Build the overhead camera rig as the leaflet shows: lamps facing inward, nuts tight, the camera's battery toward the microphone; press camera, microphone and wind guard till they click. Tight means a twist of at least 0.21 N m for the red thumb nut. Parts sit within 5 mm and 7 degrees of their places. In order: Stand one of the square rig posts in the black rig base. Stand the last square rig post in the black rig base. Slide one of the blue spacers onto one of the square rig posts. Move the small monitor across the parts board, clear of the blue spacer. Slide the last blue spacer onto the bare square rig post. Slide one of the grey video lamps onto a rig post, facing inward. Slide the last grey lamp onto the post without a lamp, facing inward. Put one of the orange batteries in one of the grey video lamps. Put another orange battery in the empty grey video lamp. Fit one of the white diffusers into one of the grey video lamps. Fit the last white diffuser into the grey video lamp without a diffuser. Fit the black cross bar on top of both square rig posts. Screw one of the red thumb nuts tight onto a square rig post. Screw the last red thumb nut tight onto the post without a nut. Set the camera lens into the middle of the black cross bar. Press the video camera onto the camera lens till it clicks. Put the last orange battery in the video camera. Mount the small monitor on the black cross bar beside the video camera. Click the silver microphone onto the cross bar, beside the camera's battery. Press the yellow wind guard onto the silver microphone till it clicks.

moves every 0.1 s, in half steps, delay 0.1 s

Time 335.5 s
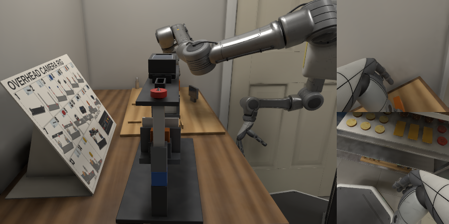C519 R606655548552578466419558509104t509490633i525612635m507613635r489613631e685598584 L513566598530595501502500400040t512488634i516411636m507453580r489457572e529533492

hold
hold
L501498498
hold
L501498498
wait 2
Le508512507
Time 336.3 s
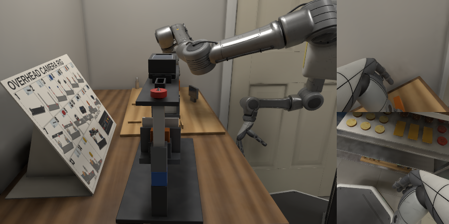C519 R606655548552578466419558509104t509490633i525612635m507613635r489613631e685598584 L513566598530596501502500400040t512488634i516411636m507453580r489457572e529533492

Le521536519
Le531548530
Le537550536
Le539546539
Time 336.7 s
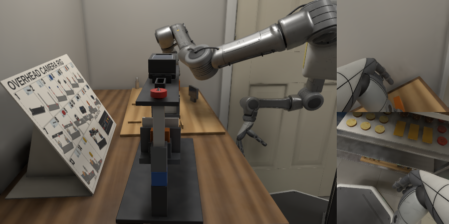C519 R606655548552578466419558509104t509490633i525612635m507613635r489613631e685598584 L513566598530595502502501400040t512488634i516411636m507453580r489457572e535542497

L503500499499500502500e540538542
Le528522531
hold
hold
